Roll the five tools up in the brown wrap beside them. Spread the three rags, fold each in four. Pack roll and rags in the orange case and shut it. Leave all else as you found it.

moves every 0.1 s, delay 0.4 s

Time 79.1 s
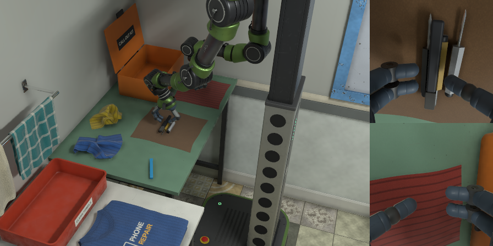C538 R514827754474596509410473533033t500474629i512525631m488525630e586750713 L482841700491600503593509465029t500524629i512477630m488478631e517741645

L497494466501495501500
L495494459501493501500
L495495454501493501500
L495495452501492501500
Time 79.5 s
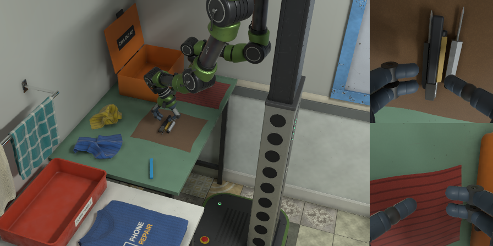C538 R513827754474596509410473533033t500474629i512525631m488525630e586750713 L482838698490599504594511467029t500524629i512477630m488478631e519743640

L495495452501492501500
L495495453501492501500
L495496453500493501500
L494498454500493500500
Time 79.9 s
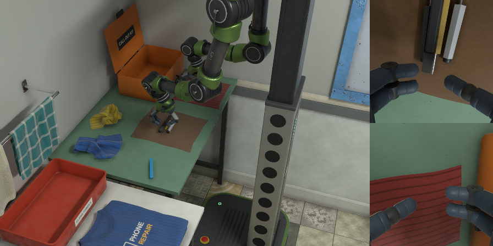C538 R514827754474596509410473533033t500474629i512525631m488525630e586750713 L480835685489599505596512474029t500524629i512477630m488478631e526747629

L494500456500493499500
L494501457500493498500
L494502458499494498500
L494503459499494497500
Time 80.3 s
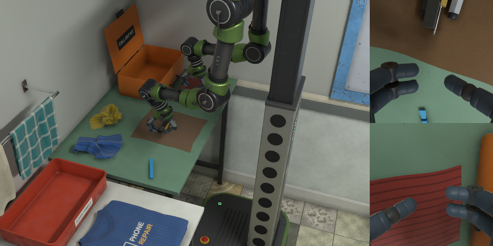C538 R513827754474596509410472533033t500474629i512525631m488525630e586750713 L478834668488599505598513483029t500524629i512477630m488478631e533750619

L493504460499494497500
L493504460499494497500
L494504459499494497500
L494503460498494497500
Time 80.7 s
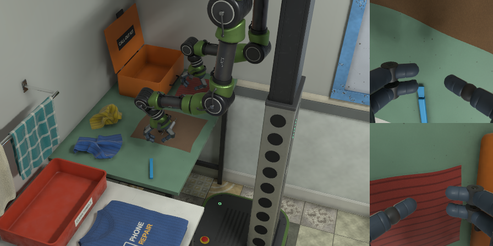C538 R513827754474596509410473533033t500474629i512525631m488525630e586750713 L475834653490599504599511491029t500524629i512477630m488478631e537750615

L494504463498494498500
L494504467499495498500
L496506474499496498500
L498507482499497497500
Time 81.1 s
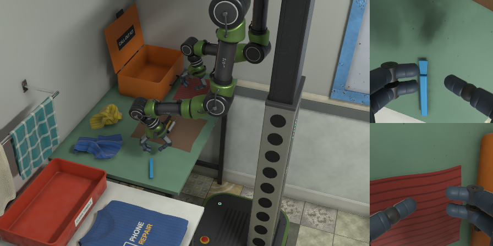C538 R513827754474596509410473533033t500474629i512525631m488525630e586750713 L473836639493600503600507498029t500524629i512477630m488478631e537750614

L499509490
L500509495499499498500
L500508498
L501506500499500499500
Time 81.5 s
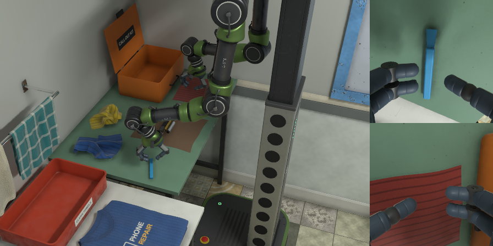C538 R513827754474596509410472533033t500474629i512525631m488525630e586750713 L470837627496600502600504505029t500524629i512477630m488478631e535750614

L501504500499500499500
hold
hold
hold
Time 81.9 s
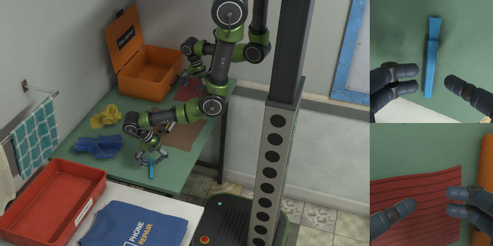C538 R513827754474596509410473533033t500474629i512525631m488525630e586750713 L470841624499600501600501507029t500524629i512477630m488478631e531750614

L500500500
L500501500
L501503500
L501505500m500501499
L501506500t500499500i500501500
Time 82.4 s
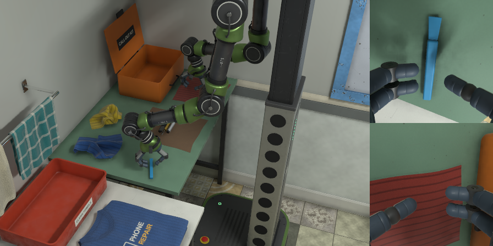C538 R513827754474596509410473533033t500474629i512525631m488525630e586750713 L470842624500600500600500507029t500524629i512477630m488478631e530750614

L500506500t500500501i500501500
L501505500t500498499i500502499m500502499
L501505500t500499500i500501500m500500501
L501505500m500500501
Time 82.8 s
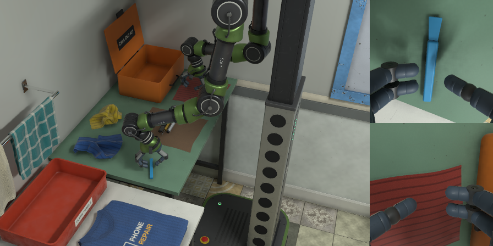C538 R513827754474596509410473533033t500474629i512525631m488525630e586750713 L470843624500600500600500507029t500524629i512477630m488478631e530749614

L501506499
L501506499
L500506500
L500506500t500499500i500501500m500501500
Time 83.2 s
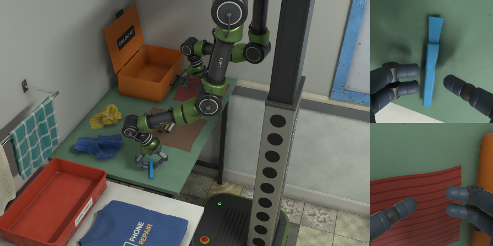C538 R513827754474596509410473533033t500474629i512525631m488525630e586750713 L470845624500600500600500507027t500523629i512479630m488479630e528749614

L500505500
L501504500
L502503500
L501502500
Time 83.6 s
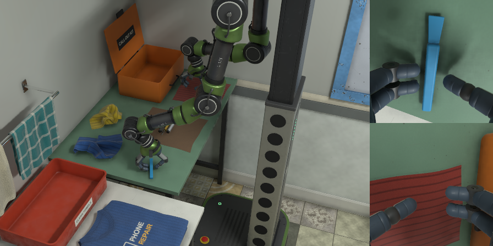C538 R513827754474596509410473533033t500474629i512525631m488525630e586750713 L470847624500600500600500507027t500523629i512479630m488478631e527749614

hold
Lt500501501
Lt500501502
hold
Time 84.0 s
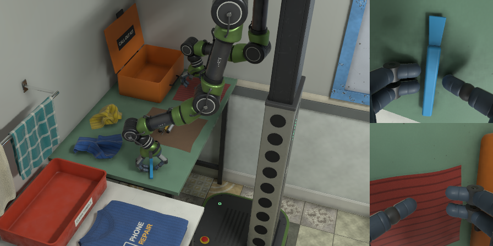C538 R513827754474596509410473533033t500474629i512525631m488525630e586750713 L470849624500600500600500507025t500521629i512479630m488479631e526749614

Lt500497501i500504500m500504500
Lt500496501i500505500m500505500
Lt500496501m500505500
Lt500496501i500505500m500505500
Lt500496501i500505501m500505500
Lt500496501m500505500
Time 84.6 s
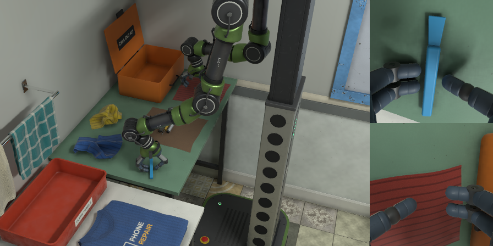C538 R513827754474596509410472533033t500474629i512525631m488525630e585750713 L470849624501600500600499506023t500521629i512480630m488480631e525749614

Lt500501501i500501500m500502500
Lt500499499i500501498m500501498
Lt500497498i500502498m500502498
hold
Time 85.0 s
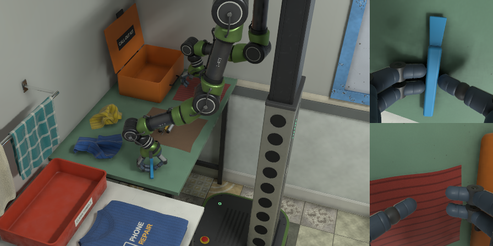C538 R514827754474596509410472533033t500474629i512525631m488525630e585750713 L470849624500600500600500507012t500516629i512486631m488486631e525749614

hold
hold
L501499499t500498500
L501497499
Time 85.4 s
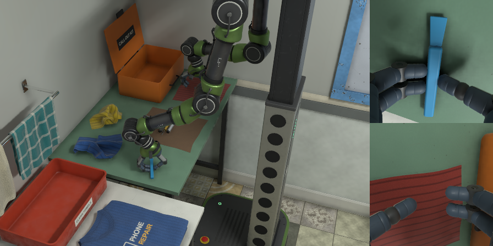C538 R513827754474596509410473533033t500474629i512525631m488525630e585750713 L470849624500600500600500507011t500515628i512487630m488487630e525749614

L501494499
L501492500500500501500
L502491500
L501490500
L501490500
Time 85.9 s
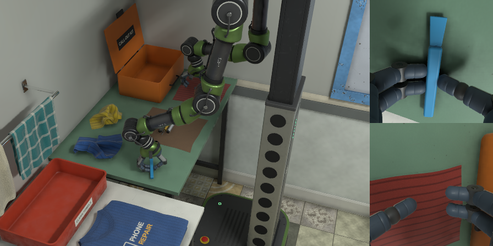C538 R513827754474596509410473533033t500474629i512525631m488525630e586750713 L470849624500600500600500507011t500515629i512487630m488487630e526749614

L501490500
L502490501501500501500
L502490504501501501500
L503490510501502502500
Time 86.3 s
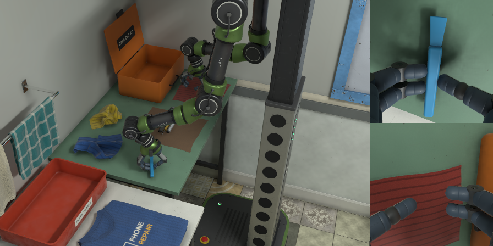C538 R513827754474596509410473533033t500474629i512525631m488525630e586750713 L470846624499600500600501507011t500515629i512487630m488487630e528749614

L504490517500503503500
L506490525501504503500
L507490531501505504500
L507490535501506504500
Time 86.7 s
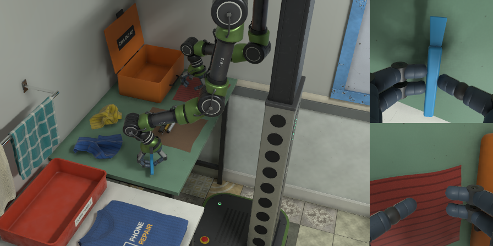C538 R513827754474596509410473533033t500474629i512525631m488525630e586750713 L470843625499600501600501506011t500515629i512487630m488487630e531750614

L508490537501507504500
L508490538501507504500
L508490538502507505500
L509491538502507505500
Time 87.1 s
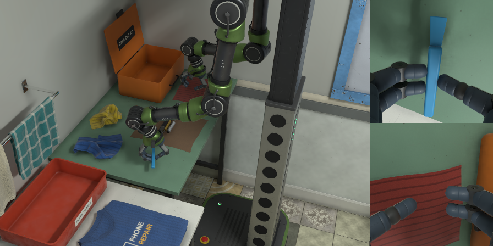C538 R513827754474596510410473533033t500474629i512525631m488525630e586750713 L472839632495600501600505502011t500515629i512487630m488487630e535750614

L509492537502507504500
L509493537501507503500
L509495537501506502500
L509498537500506502500
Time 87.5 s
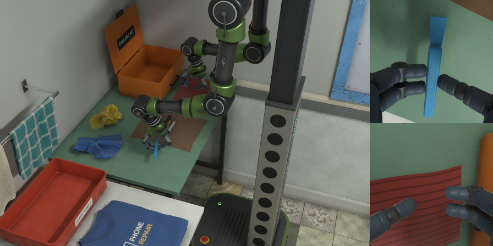C538 R513827754474596509410473533033t500474629i512525631m488525630e586750713 L474836646490599503599510493011t500515629i512487630m488487630e538750614

L509500537500506501500
L509501537500505501500
L509502536500505501500
L509502536500505501500
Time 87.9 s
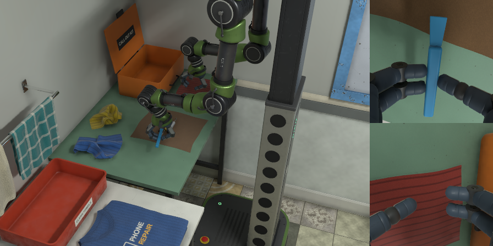C538 R513827754474596509410473533033t500474629i512525631m488525630e586750713 L477833659486599505598515485011t500515629i512487630m488487630e537750615

L510502536500506500500
L509502536500506500500
L509502536500506500500
L509502535500505501500
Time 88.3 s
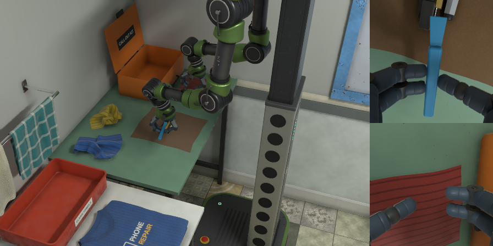C538 R513827754474596509410473533033t500474629i512525631m488525630e586750713 L481834674484599505596517478011t500515629i512487630m488487630e533749621

L509502533500504501500
L507503527500504501500t500497498
L506504521500503500500
L503504514500502500500
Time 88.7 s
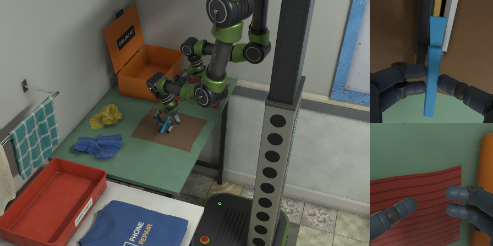C538 R513827754474596509410473533033t500474629i512525631m488525630e586750713 L483835686484599505594517472011t500515629i512487630m488487630e529748626

L502505508
L501506503
L501506500
L500505500
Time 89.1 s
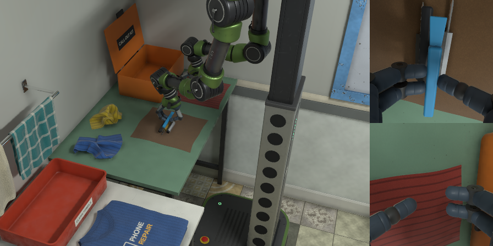C538 R513827754474596509410473533033t500474629i512525631m488525630e586750713 L486836696483598505593518467010t500515628i512487630m488487630e526747634

L500506499
L500506499
L500506499
L500505499
